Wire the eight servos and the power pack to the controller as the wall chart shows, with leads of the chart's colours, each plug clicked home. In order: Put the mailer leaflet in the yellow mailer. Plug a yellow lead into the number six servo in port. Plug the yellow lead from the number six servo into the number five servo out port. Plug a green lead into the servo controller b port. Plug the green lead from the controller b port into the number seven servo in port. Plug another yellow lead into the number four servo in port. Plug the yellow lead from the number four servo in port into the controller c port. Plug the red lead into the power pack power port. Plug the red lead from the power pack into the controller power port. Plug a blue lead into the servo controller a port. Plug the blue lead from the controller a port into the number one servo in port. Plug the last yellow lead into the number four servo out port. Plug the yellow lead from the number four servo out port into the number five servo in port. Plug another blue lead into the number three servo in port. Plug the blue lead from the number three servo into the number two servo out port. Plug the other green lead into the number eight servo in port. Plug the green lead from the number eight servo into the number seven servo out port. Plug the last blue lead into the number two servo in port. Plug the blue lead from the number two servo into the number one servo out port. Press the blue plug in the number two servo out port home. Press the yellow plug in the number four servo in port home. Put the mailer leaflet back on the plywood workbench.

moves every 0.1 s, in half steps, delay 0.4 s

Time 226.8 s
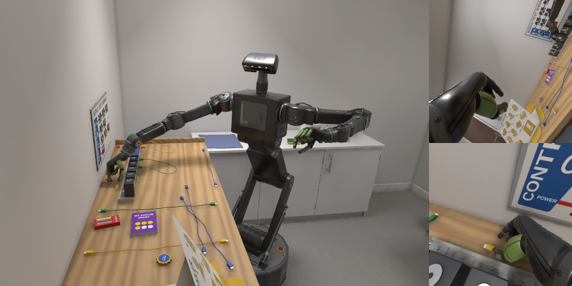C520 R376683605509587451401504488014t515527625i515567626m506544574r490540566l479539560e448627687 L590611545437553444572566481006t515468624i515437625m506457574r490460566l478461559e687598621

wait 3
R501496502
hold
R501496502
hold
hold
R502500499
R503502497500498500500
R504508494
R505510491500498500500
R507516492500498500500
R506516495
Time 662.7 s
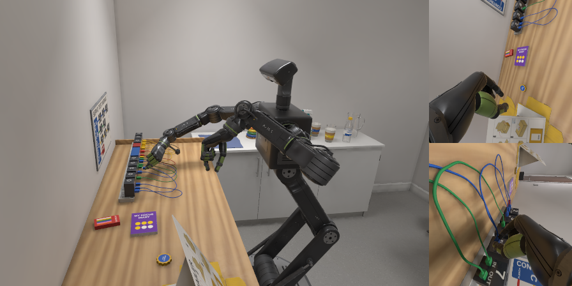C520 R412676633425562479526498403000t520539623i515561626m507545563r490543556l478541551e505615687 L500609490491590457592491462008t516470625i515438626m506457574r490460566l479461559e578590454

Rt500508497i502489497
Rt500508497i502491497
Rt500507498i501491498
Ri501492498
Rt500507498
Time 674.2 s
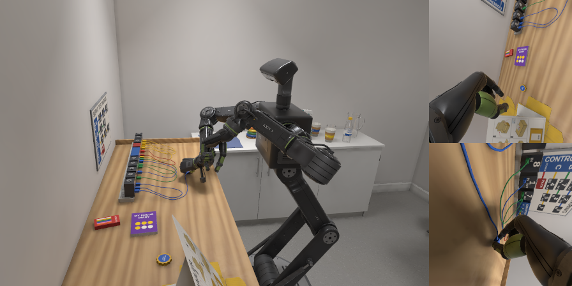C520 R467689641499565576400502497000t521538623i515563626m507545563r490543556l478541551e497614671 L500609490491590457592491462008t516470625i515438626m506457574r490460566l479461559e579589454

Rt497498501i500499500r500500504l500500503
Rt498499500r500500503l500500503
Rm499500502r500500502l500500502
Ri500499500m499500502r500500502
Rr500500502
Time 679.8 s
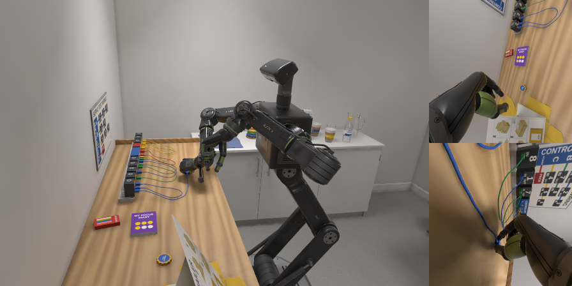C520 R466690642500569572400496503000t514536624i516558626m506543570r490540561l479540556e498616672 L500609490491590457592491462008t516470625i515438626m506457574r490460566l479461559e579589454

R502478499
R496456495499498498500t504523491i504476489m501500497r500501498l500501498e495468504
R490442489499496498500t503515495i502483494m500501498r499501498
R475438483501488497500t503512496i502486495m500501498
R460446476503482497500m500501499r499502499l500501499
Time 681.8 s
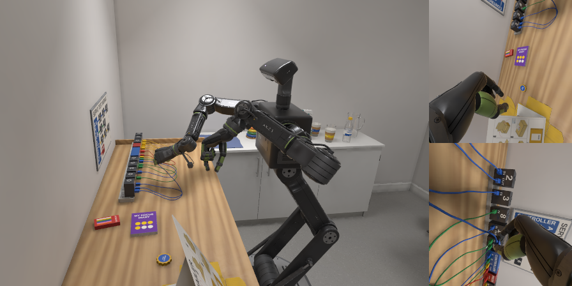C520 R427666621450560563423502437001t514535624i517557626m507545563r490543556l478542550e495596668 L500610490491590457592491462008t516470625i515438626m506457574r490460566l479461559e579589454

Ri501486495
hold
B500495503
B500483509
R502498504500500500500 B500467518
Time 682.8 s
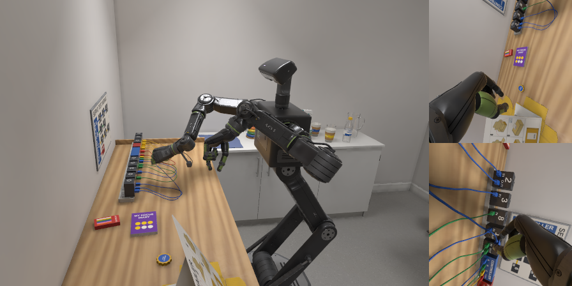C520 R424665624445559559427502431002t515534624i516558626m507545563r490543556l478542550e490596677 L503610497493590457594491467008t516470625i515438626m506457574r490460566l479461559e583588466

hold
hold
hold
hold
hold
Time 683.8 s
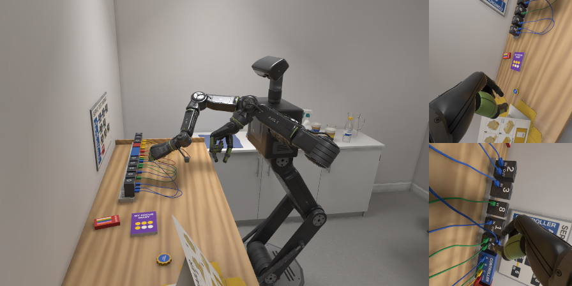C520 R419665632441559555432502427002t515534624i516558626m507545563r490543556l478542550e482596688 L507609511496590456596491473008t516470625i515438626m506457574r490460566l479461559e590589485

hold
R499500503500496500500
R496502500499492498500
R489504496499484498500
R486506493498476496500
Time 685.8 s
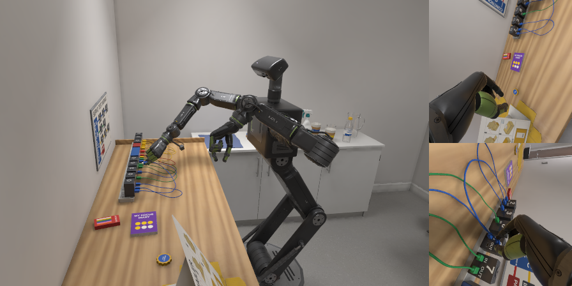C520 R414668631426567495510503401001t513535624i516557626m507545563r490543556l478542550e488592705 L507609511496590456596491473008t516470625i515438626m506457574r490460566l479461559e590590485

R494520501t501513496
R497512499
hold
hold
hold
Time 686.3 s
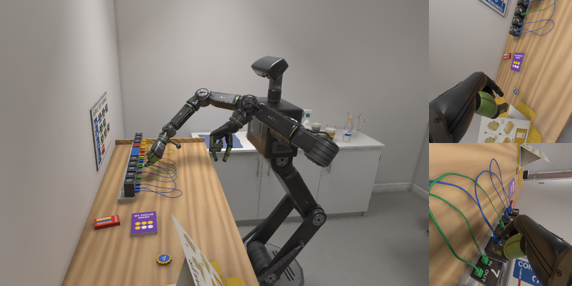C520 R413673633430570484525503403002t516534625i516558626m507545563r490543556l478542550e487595704 L507609511496590456596491473008t516470625i515438626m506457574r490460566l479461559e590590485

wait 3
Rt500514496
hold
hold
R501500502500498500500
R500504500503496501500
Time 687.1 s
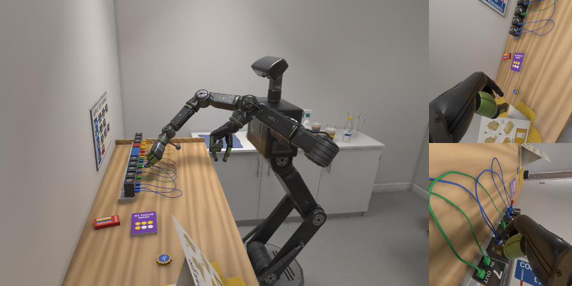C520 R413674633430569485524503403002t516534625i516558626m507545563r490543556l478542550e487596704 L507609511496590456596491473008t516470625i515438626m506457574r490460566l479461559e590590485

R497508499503492501500
R497512499503490501500
R496514500503490501500
R495514498503492501500
R492510497503494501500
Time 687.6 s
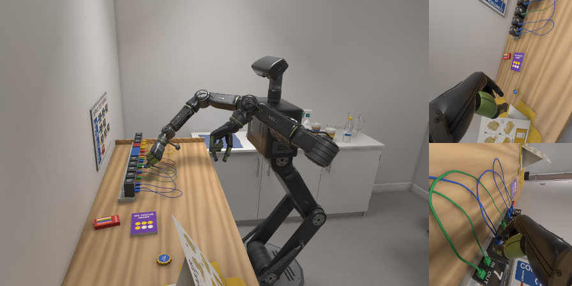C520 R413675632430569483528504404002t515534625i516558626m507545563r490543556l478542550e487597703 L507609511496590456596491473008t516470625i515438626m506457574r490460566l479461559e590590485

R488504499
R488500499
R491498500
R496498500
R498498501
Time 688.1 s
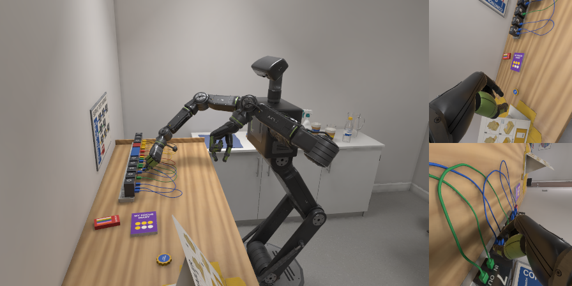C520 R411678631431569480534507406002t515534625i516558626m507545563r490543556l478542550e485599700 L507609511496590456596491473008t516470625i515438626m506457574r490460566l479461559e590590485

hold
hold
hold
hold
hold
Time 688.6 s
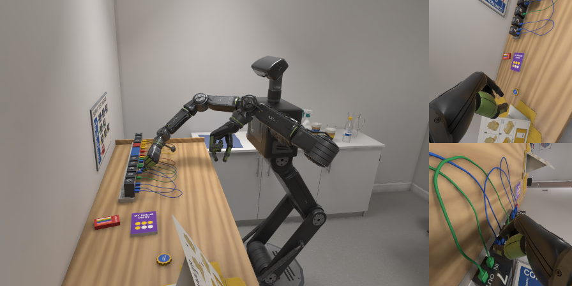C520 R409678631431569480534507406002t515534625i516558626m507545563r490543556l478542550e485600697 L507609511496590456596491473008t516470625i515438626m506457574r490460566l479461559e590590485

hold
Rt500514495
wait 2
R502498504
R504498505
R504498505499502503500
hold
R502500504
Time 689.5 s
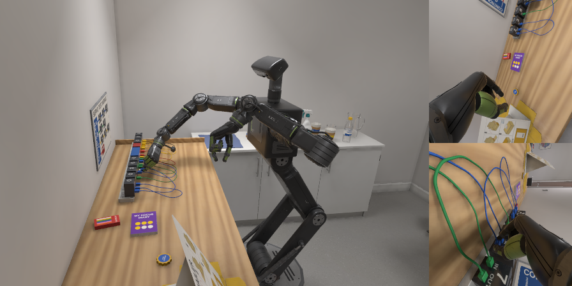C520 R409678631431569480533507406002t514534624i516558626m507545563r490543556l478542550e485600698 L507609511496590456596491473008t516470625i515438626m506457574r490460566l479461559e590590485

R499498503
hold
hold
hold
hold
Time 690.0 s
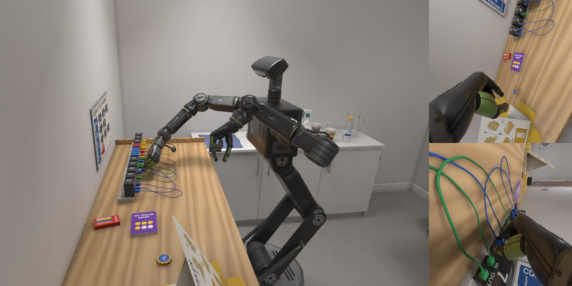C520 R409678632430569481533507406002t514534624i516558626m507545563r490543556l478542550e485601699 L507609511496590456596491473008t516470625i515438626m506457574r490460566l479461559e590590485

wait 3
R499500503
R497500503
R496500502
R494498501
R492498502
R492498502
R489500501
R487500501t503516495i503484494
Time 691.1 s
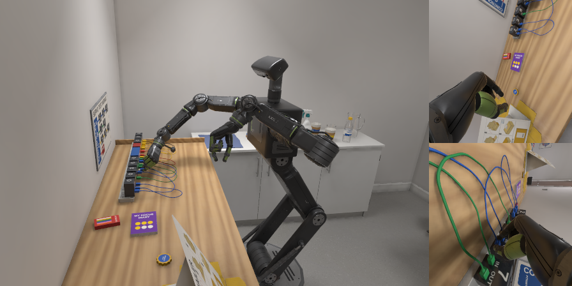C520 R408679632430569481533507406002t514534624i516558626m507545563r490543556l478542550e485601698 L507609511496590456596491473008t516470625i515438626m506457574r490460566l479461559e590590485

R486498502t502518494i503481493
R484498503t502520493i504478492
Rt501523491i504476490
R486496504t501525490i505474488
Rt501526489i505473487
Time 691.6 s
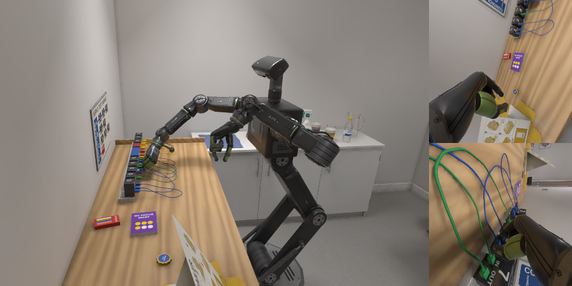C520 R406679631430569480533507406002t516535624i516558626m507545563r490543556l478542550e484602696 L508609511496590456596491473008t516470625i515438626m506457574r490460566l479461559e590589485

hold
R486496504499504503500i505473488
R483496501489508501500
R480494500479510498500
R478494499485508500500
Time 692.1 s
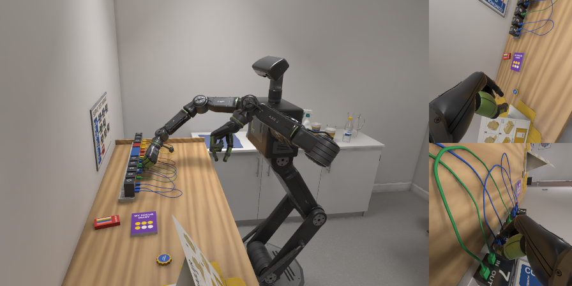C520 R406679631431569480533506406001t516535624i516558626m507545563r490543556l478542550e484603695 L508609511496590456596491473008t516470625i515438626m506457574r490460566l479461559e590589485

R475496498
R481498498503500503500
R485496500511498504500
R494498501511498504500
R503498503508498503500
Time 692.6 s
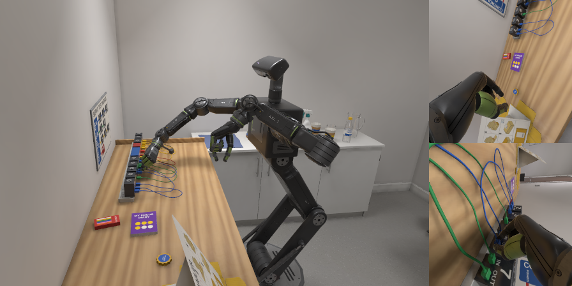C520 R405679631431568476529497404000t516536624i516559626m507545563r490543556l478542550e485607696 L508609511496590456596491473008t516470625i515438626m506457574r490460566l479461559e590589485

R507498506508498503500
R511498504508498503500
Rt501522491i505474488
Rt502525490i506471487
R502496504500498500500
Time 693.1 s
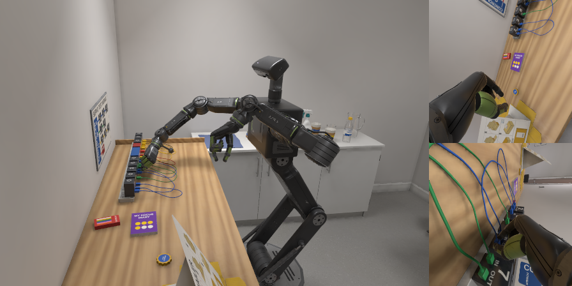C520 R405679631430569480531504405000t517536624i516559626m507545563r490543556l478542550e484603696 L507609511496590456596491473008t516470625i515438626m506457574r490460566l479461559e590589485

R499496503
R499498503
R499498503t501518493i504478491
Rt500511497i503485495
hold
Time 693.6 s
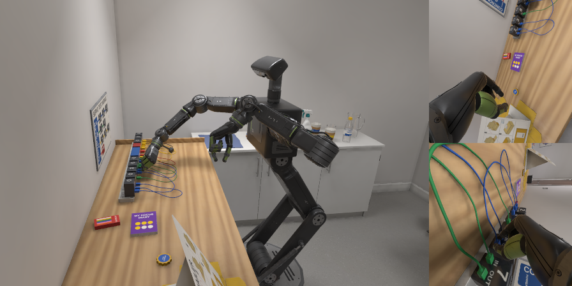C520 R405679631430568481532507406001t516536624i516559626m507545563r490543556l478542550e484602695 L507609511496590456596491473008t516470625i515438626m506457574r490460566l479461559e590590485

Rt500513496i503483494
Rt501516494i503481493
Rt500513495i502484494
Rt500504499i500495499
Rt500498500i500501500
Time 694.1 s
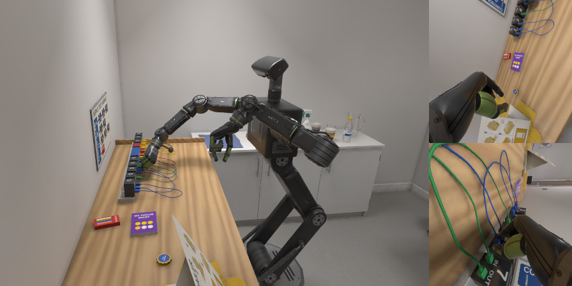C520 R405679631430568481533507406002t517536625i516559627m507545563r490543556l478542550e484602695 L507609511496590456596491473008t516470625i515438626m506457574r490460566l479461559e590590485

Rt500496500i500503500
Rt500494500i500504499
Rt499495500i499504499m500499505r500498504l500498504
Rt499498500i499503499m500499504r500499504l500499503
Ri499502499m500499507r500498507l501498506
Rt499501500i499501499l501499502
R502492499m500501504r500500504l501498503
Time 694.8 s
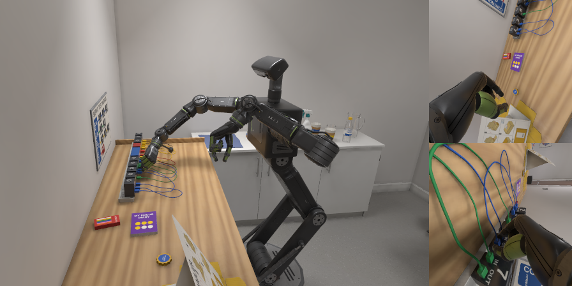C520 R405679631430568481532507406008t517531624i516562626m507545563r490543556l478542551e484602695 L507609511496590456596491473008t516470625i515438626m506457574r490460566l479461559e590590485

R506486499i499501500m499501503r500500502l501499503
R512470501r500500502
R520458504m500500502r500500502
R525442511496502500500i500499501m500500502l500500501
R533432518492504497500
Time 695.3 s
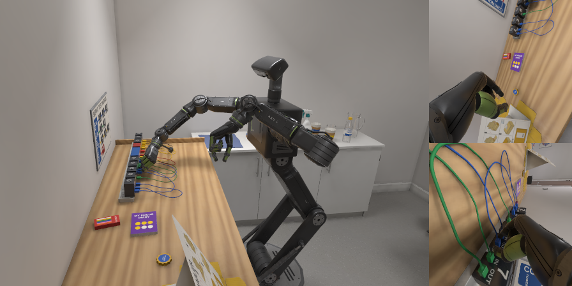C520 R405679631430568481533507406008t516530624i515563625m507544570r490540563l478539556e484602695 L507609511496590456596491473008t516470625i515438626m506457574r490460566l479461559e590590485

R539432532485506496500i500498500m500500501
R543436546477508498500
R547442558471512498500
R549444563468514497500
R552446564468514497500
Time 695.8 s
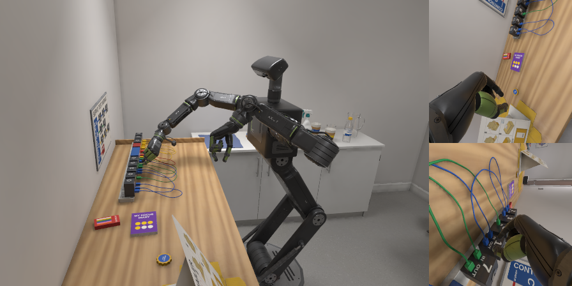C520 R411664634430568479531503405008t515531624i515564626m506544574r490541566l479539559e489590707 L507609511496590456596491473008t516470625i515438626m506457574r490460566l479461559e590590485

R554446563469514499500
R558448563470512501500
R563446564470512501500
R564444563472514502500
R564442563472514502500
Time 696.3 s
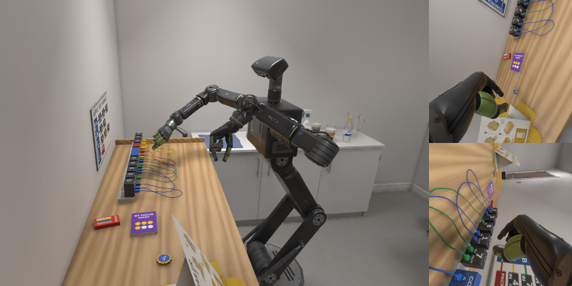C520 R422651648428563471520479404008t515531624i515563625m506544574r490541566l479539559e504593727 L507609511496590456596491473008t516470625i515438626m506457574r490460566l479461559e590590485

R566442562475512503500
R567444559477512502500
R570444556477514502500
R574442554479514503500e620526511
R575442551482514504500
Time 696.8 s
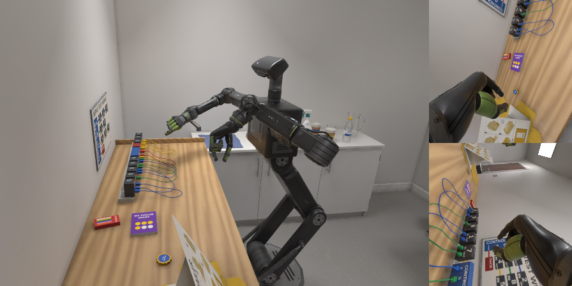C520 R440634667423553464508452413008t515531624i515563625m506544574r490541566l479539559e537600747 L507609511496590456596491473008t516470625i515438626m506457574r490460566l479461559e590589485

R572444550482512504500
R565452545484512503500
R555458538486510502500
R539468526490508502500
R523480516494504501500
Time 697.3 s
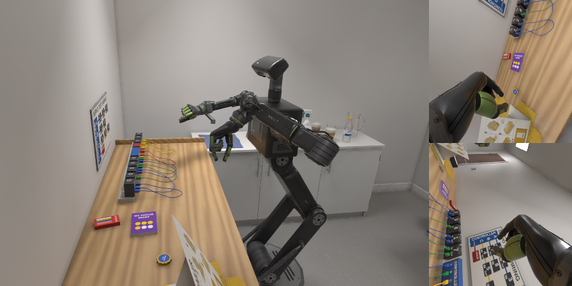C520 R457620681417544465500438422008t515531624i515563625m506544574r490541566l479539559e563605750 L507609511496590456596491473008t516470625i515438626m506457574r490460566l479461559e590589485

R508492507
hold
R498500501
hold
hold
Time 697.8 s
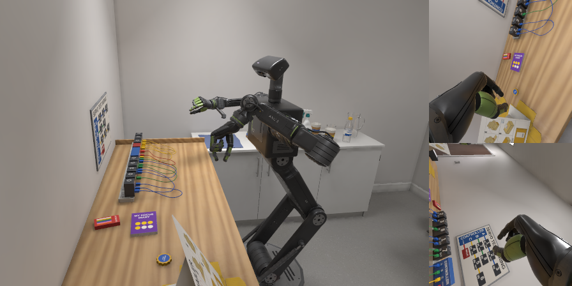C520 R471610690414539467495429429008t515531624i515563625m506544574r490541566l479539559e584606746 L508609511496590456596491473008t516470625i515438626m506457574r490460566l479461559e590589485

hold
R497500499
hold
hold
hold
R493502490502498499500t500498500i500502500
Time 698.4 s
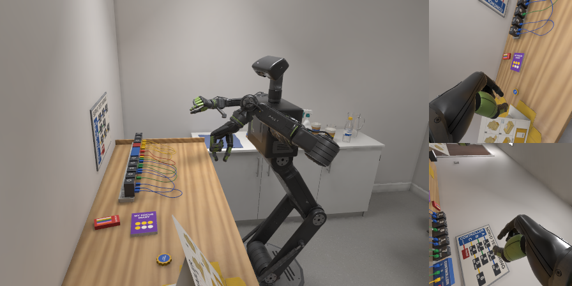C520 R471611690414539467495429429008t515531624i515563625m506544574r490541566l479539559e584606746 L508609511496590456596491473008t516470625i515438626m506457574r490460566l479461559e590589485

R484508481504496498500
R471518465508492498500
R457526450512488497500
R446534435515484495500
R441538426517484494500
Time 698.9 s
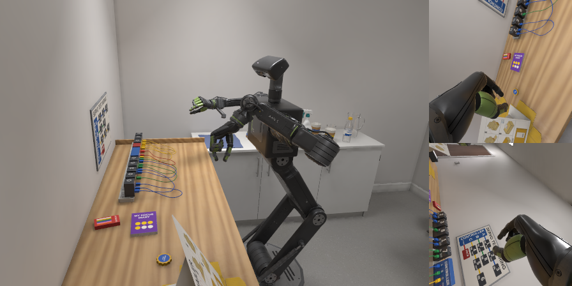C520 R470611689414540467495430429009t515530624i515563625m506544574r490541566l479539559e582605746 L508609511496590456596491473008t516470625i515438626m506457574r490460566l479461559e590589485

R441540421517484494500
R442542419518484496500
R447542419518486496500
R451540417518488496500
R452540416519488498500
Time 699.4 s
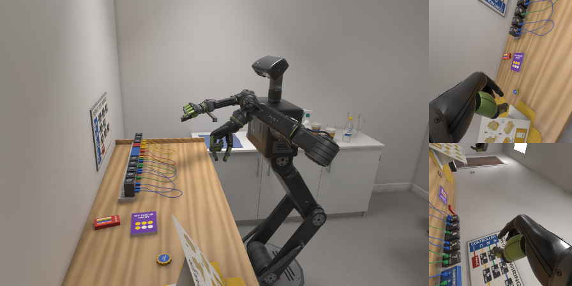C520 R455621670422548461503440420011t515529624i515564625m506544574r490541566l479539559e554602750 L507609511496590456596491473008t516470625i515438626m506457574r490460566l479461559e590589485

R454540415517490499500
R458542414517490499500
R461542412519492498500
R463540411520492500500
R467542410518494501500
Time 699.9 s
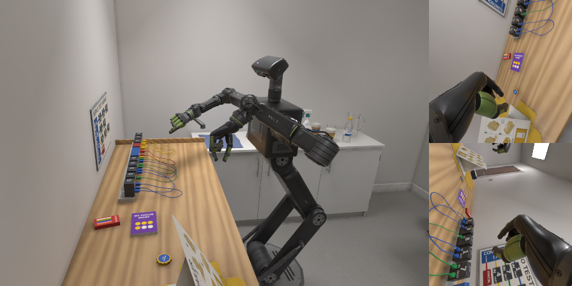C520 R441633648428557461512454412011t515529624i515564625m506544574r490541566l479539559e523598741 L507609511496590456596491473008t516470625i515438626m506457574r490460566l479461559e590589485

R471542410519494502500
R473544409519494502500
R475542408520494504500
R479544408520496504500
R481544407518496505500
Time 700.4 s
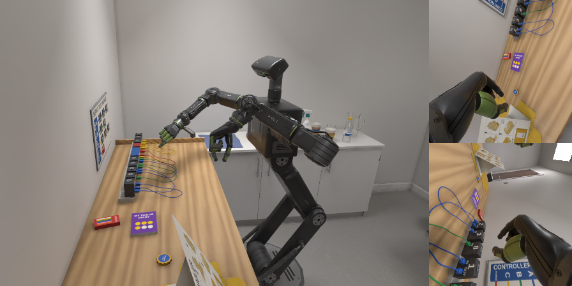C520 R432646623431564466518470406011t515529624i515564625m506544574r490541566l479539559e499595722 L507609511496590456596491473008t516470625i515438626m506457574r490460566l479461559e590589485

R484546408518496505500
R486548412519498507500
R486550418517498508500
R488552435513498505500
R486552456511498504500
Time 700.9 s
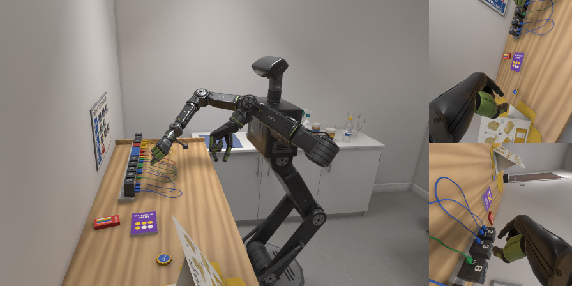C520 R425658597430567474524488404011t515529624i515564625m506544574r490541566l479539559e483594693 L507609511496590456596491473008t516470625i515438626m506457574r490460566l479461559e590589485

R488540479505500502500
R493526494
R496510502500500500500
hold
hold
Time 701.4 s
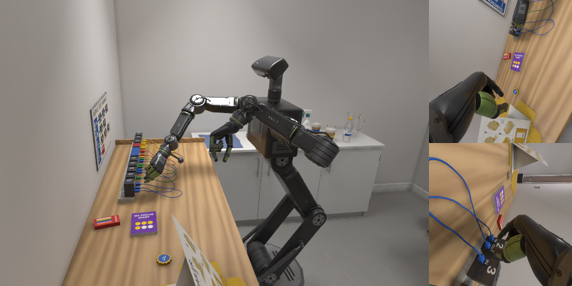C520 R422671582428566481525500403011t515529624i515564625m506544574r490541566l479539559e480597673 L507610510496590456596491473008t516470625i515438626m506457574r490460566l479461559e590589485

hold
hold
hold
hold
hold
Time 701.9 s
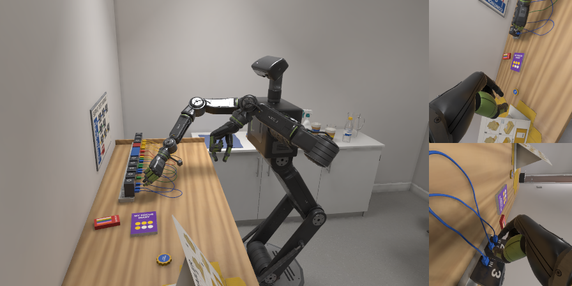C520 R421673581428566481525500403011t515529624i515564625m506544574r490541566l479539559e480600670 L507609511496590456596491473008t516470625i515438626m506457574r490460566l479461559e590589485

R502498504
R503498505
hold
R502496504
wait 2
R499498503
R496500502
R494502501
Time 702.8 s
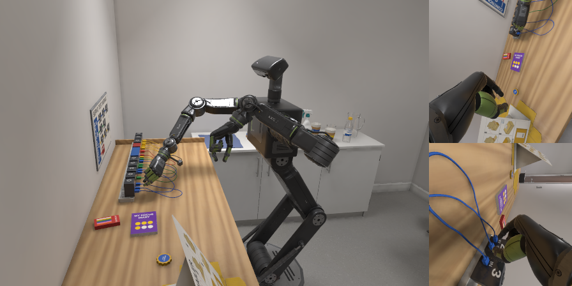C520 R421673582428566481525500403011t515529624i515564625m506544574r490541566l479539559e480600671 L507609511496590456596491473008t516470625i515438626m506457574r490460566l479461559e590589485

R491504500
R487506500
R484508499
R484508499
R485510500
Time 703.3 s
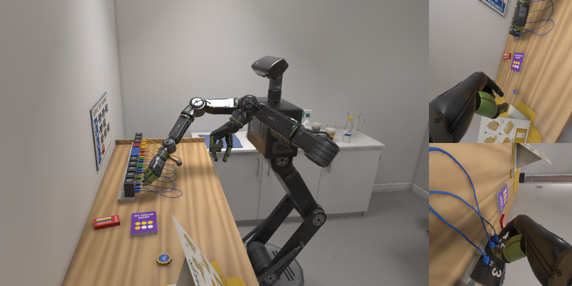C520 R419674582428566481525500403011t515529624i515564625m506544574r490541566l479539559e480601670 L507609511496590456596491473008t516470625i515438626m506457574r490460566l479461559e590589485

R489510501
R494510501
R496506502
R498504501t500501500
Rt500508498i500495499
